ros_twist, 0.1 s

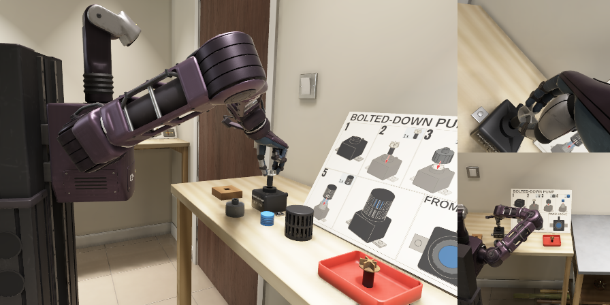R 474 -16 956, 6 2 -100, 90 42 6, 22, tips 13 22 104, 20 57 105, 4 56 105, -9 36 47, -18 35 43. Base. Camera 223 -784 1128, 17 97 -16, 98 -17 3

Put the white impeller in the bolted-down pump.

twist: {linear: {x: -0.002, y: 0.004, z: -0.023}, angular: {x: 0.04, y: -0.05, z: 0.01}}
gripper: {position: 0.007}
thumb: {thumb_x: 0.000, thumb_y: 0.000, thumb_z: 0.000}
index: {index_x: 0.000, index_y: 0.000, index_z: 0.000}
middle: {middle_x: 0.000, middle_y: 0.000, middle_z: 0.000}
ring: {ring_x: 0.000, ring_y: 0.000, ring_z: 0.000}
little: {little_x: 0.000, little_y: 0.000, little_z: 0.000}
cmd_vel: {linear: {x: 0.000, y: 0.000}, angular: {z: 0.00}}
